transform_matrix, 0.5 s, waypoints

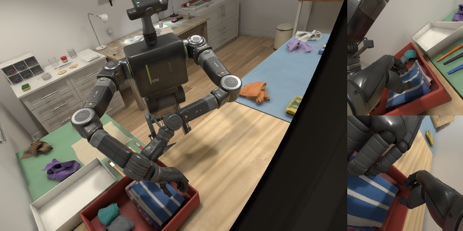R 579 -156 907, 28 -3 -96, -32 94 -13, 31, tips 15 24 125, 21 70 125, 4 70 126, -13 71 122, -28 72 110. L 433 -217 919, 13 -29 -95, -38 87 -32, 31, tips 15 -24 124, 21 -70 125, 4 -70 125, -13 -71 122, -27 -72 109. Base. Camera 997 -179 1619, -75 15 -64, 33 93 -17
right matrix: -0.902 -0.325 0.285 0.579 -0.347 0.937 -0.030 -0.156 -0.257 -0.126 -0.958 0.907; gripper: 0.031; thumb: 0.015 0.024 0.125; index: 0.021 0.070 0.125; middle: 0.004 0.070 0.126; ring: -0.013 0.071 0.122; little: -0.028 0.072 0.110
left matrix: -0.917 -0.375 0.133 0.433 -0.398 0.869 -0.295 -0.217 -0.005 -0.323 -0.946 0.919; gripper: 0.031; thumb: 0.015 -0.024 0.124; index: 0.021 -0.070 0.125; middle: 0.004 -0.070 0.125; ring: -0.013 -0.071 0.122; little: -0.027 -0.072 0.109
base: 0.000 0.000 0.000

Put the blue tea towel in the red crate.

right matrix: -0.941 -0.234 0.246 0.587 -0.219 0.972 0.089 -0.172 -0.260 0.030 -0.965 1.001; little: -0.028 0.073 0.110
left matrix: -0.918 -0.375 0.133 0.439 -0.398 0.869 -0.294 -0.234 -0.005 -0.323 -0.947 1.013; thumb: 0.015 -0.023 0.124; ring: -0.013 -0.071 0.121; little: -0.027 -0.073 0.109
